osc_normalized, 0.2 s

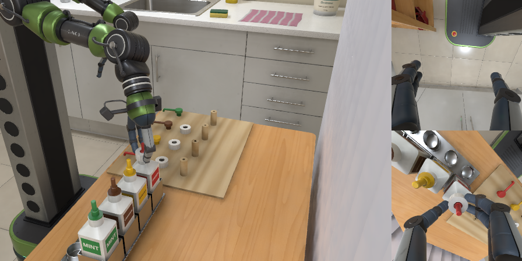R 536 -375 919, -2 2 -100, -69 72 3, 27, tips 0 -22 145, 12 23 146, -12 23 146. L 121 222 820, 0 0 -100, -100 0 0, 126, tips 0 75 145, 12 -74 147, -12 -74 147. Base. Camera 871 -1015 1394, -27 82 -50, 95 31 1

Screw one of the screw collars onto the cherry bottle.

[-0.003, 0.000, -0.010, 0.006, 0.000, -0.596, 0.79, 0.000, 0.000, 0.000, 0.000, 0.000, 0.000, 0.000, 0.000, 0.000, 0.000, 0.000, 0.000, 0.000, 0.000, 0.000, -1.00, 0.000, 0.000, 0.000, 0.000, 0.000, 0.000, 0.000, 0.000, 0.000, 0.000, 0.000, 0.000]
